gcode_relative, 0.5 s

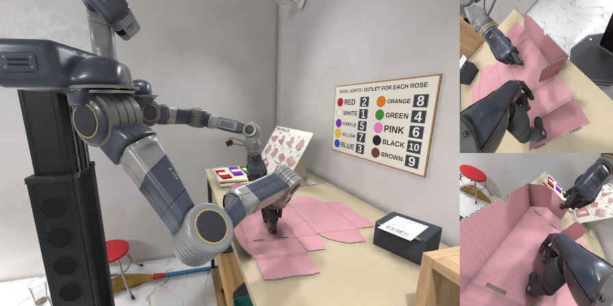R 489 -58 -1, 1 0 -100, 8 100 0, 29, tips 16 17 107, 16 79 107, 6 44 74, -10 40 66, -21 39 60. L 500 176 66, 1 31 -95, 2 95 32, 24, tips 16 -21 105, 16 -78 107, 6 -44 74, -10 -40 66, -21 -39 59. Base. Camera 230 -732 414, 19 96 -21, 98 -20 -2

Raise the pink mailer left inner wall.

T1 G91 G1 X-0.2 Y0.4 Z0.1 A0.0 B0.0 C0.0 S38.3
T1 M100 (thumb) -0.5 -1.8 1.0
T2 G91 G1 X2.0 Y32.4 Z-0.9 A-18.5 B0.1 C-0.1 S29.4
T2 M100 (thumb) 0.2 4.2 3.0
